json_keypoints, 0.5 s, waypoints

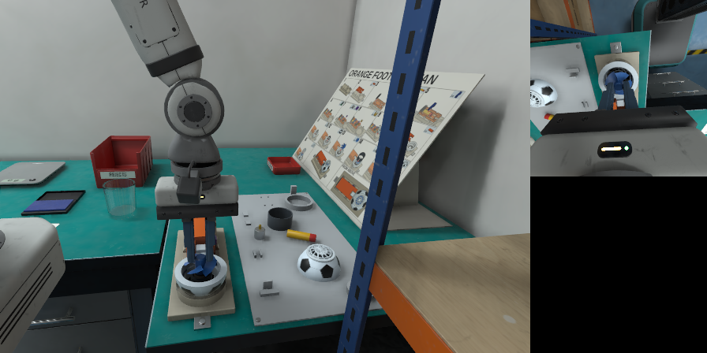R 59 -352 80, 0 0 -100, 0 100 0, 16. Base. Camera -334 -360 359, 91 -20 -36, -20 -98 5
{"arm": {"points": [59.3, -351.3, 199.7, 59.3, -369.8, 79.8, 59.2, -333.5, 79.7]}, "base": [0.0, 0.0, 0.000]}

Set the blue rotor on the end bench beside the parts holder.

{"arm": {"points": [96.7, -355.1, 233.5, 96.7, -365.1, 113.5, 96.7, -345.1, 113.5]}}
